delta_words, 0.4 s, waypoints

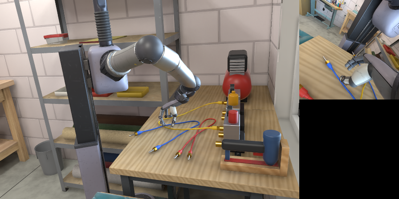R 35 459 990, -12 96 -26, -87 3 49, 26, tips 12 20 104, 20 58 105, 6 59 105, -8 34 55. Base. Camera 558, -3 33 95, 100 10 0

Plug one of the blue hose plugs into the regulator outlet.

R left 43 down 47 near 31 tipaway 4 cw 17 tipleft 3 open 1t499500500i500501500m501500500r500500500 B500500500
